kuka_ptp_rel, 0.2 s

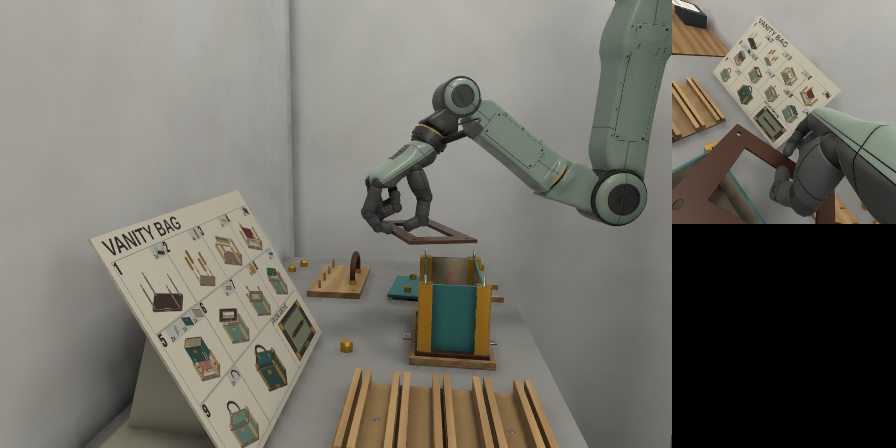R joints -29 -2 130 7 -93 -5, 429 243 190, -6 1 -100, 80 60 -4, 10, tips 22 36 129, 24 74 131, 8 54 76, -13 52 67. Torso joints 758. Base. Camera 122 1089 373, 44 -88 -18, -89 -45 -1

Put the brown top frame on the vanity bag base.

PTP_REL {A1 -4.05, A2 -2.13, A3 1.46, A4 -6.13, A5 0.35, A6 7.74}
GRIP(0.0)
